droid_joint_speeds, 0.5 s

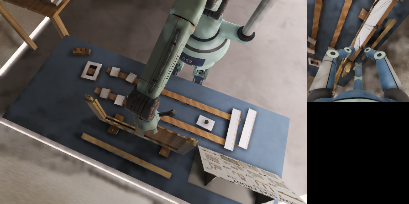R joints 7 36 82 3 61 -8, 547 -55 290, -7 5 -100, 100 0 -7, 9, tips 0 -17 147, 7 7 145, -8 7 144. Torso joints 301. Base. Camera 740 23 1026, -36 -12 -92, -38 92 3

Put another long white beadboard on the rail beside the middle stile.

[0.00, -0.07, -0.04, 0.00, 0.11, 0.01, 0.64, 0.000, -0.044, 0.000, 0.050, 0.024, 0.004, -0.053, 0.028, 0.004, 0.000, 0.000, 0.000, 0.000]
